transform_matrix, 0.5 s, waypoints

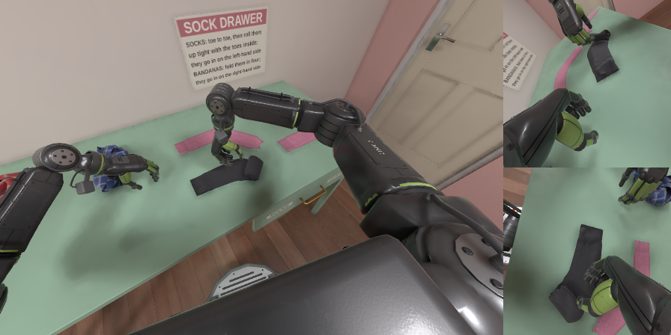R 482 -88 268, -13 -54 -83, 21 81 -55, 31, tips 15 24 124, 21 69 125, 4 70 125, -13 71 122, -28 72 110. L 507 226 232, 1 0 -100, -39 92 -1, 38, tips 15 -20 124, 21 -73 125, 4 -73 126, -12 -73 122, -28 -76 109. Base. Head -18 52. Camera 95 -21 723, 58 -19 -79, -31 -95 0
right matrix: -0.969 0.207 -0.131 0.482 0.245 0.808 -0.536 -0.088 -0.005 -0.552 -0.834 0.268; gripper: 0.031; thumb: 0.015 0.024 0.124; index: 0.021 0.069 0.125; middle: 0.004 0.070 0.125; ring: -0.013 0.071 0.122; little: -0.028 0.072 0.110
left matrix: -0.921 -0.390 0.010 0.507 -0.390 0.921 -0.002 0.226 -0.008 -0.006 -1.000 0.232; gripper: 0.038; thumb: 0.015 -0.020 0.124; index: 0.021 -0.073 0.125; middle: 0.004 -0.073 0.126; ring: -0.012 -0.073 0.122; little: -0.028 -0.076 0.109
base: 0.000 0.000 0.000
head: -0.313 0.908

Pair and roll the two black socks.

right matrix: -0.902 0.427 -0.062 0.476 0.431 0.890 -0.150 -0.128 -0.009 -0.162 -0.987 0.269; gripper: 0.029; thumb: 0.015 0.025 0.124; middle: 0.004 0.069 0.125; ring: -0.012 0.069 0.122; little: -0.028 0.071 0.110
left matrix: -0.921 -0.390 0.009 0.507 -0.390 0.921 0.000 0.225 -0.008 -0.004 -1.000 0.232; thumb: 0.015 -0.021 0.124; middle: 0.004 -0.074 0.125
